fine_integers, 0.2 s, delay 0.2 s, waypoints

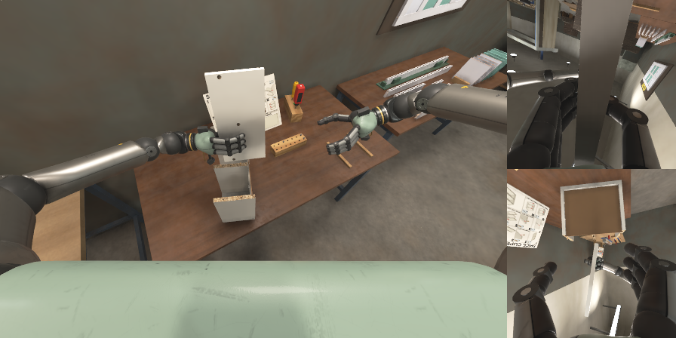R 571 -257 376, -7 87 -48, -100 -8 -1, 104, tips 0 -65 145, 23 56 147, 0 57 147, -23 60 147. L 542 43 388, 5 -100 3, 97 4 -23, 9, tips 0 15 144, 23 -11 147, 0 -12 146, -23 -13 146. Base. Head 0 57. Camera 126 -1 856, 54 0 -84, 0 -100 0
57055,-25739,37618,-16467,15108,9657,10412,0,-6462,14524,2303,5622,14672,0,5719,14692,-2303,5967,14679,54232,4296,38844,10261,13688,-13621,907,0,1500,14384,2303,-1092,14654,0,-1177,14627,-2303,-1258,14612,0,0,0,8,10004

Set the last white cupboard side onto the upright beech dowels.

57038,-25785,37612,-16486,15215,9638,9212,0,-5774,14531,2303,4850,14668,0,5095,14688,-2303,5245,14676,51477,5641,37190,6741,16690,-17104,0,0,-1883,12347,2303,1435,13336,0,1338,13274,-2303,1015,13488,17,-22,-2,9,10006
